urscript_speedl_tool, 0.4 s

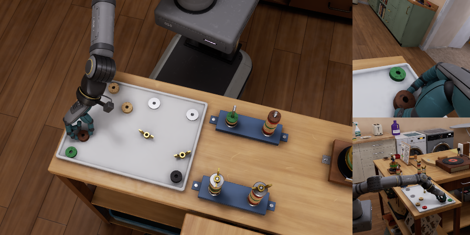R -286 1088 430, 12 93 -35, -95 0 -32, 16, tips 13 19 104, 13 59 105, 6 37 60. Base. Camera 1107, -2 92 40, 100 2 0

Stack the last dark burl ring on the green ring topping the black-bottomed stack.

speedl(in_tool([0.019, -0.031, -0.027, 0.00, 0.00, 0.00]), a=5)
rq_move(250)
set_thumb([0.000, 0.000, 0.000])
set_index([0.002, -0.004, -0.002])
set_middle([0.000, 0.000, -0.007])
set_base([0.000, 0.000, 0.000])
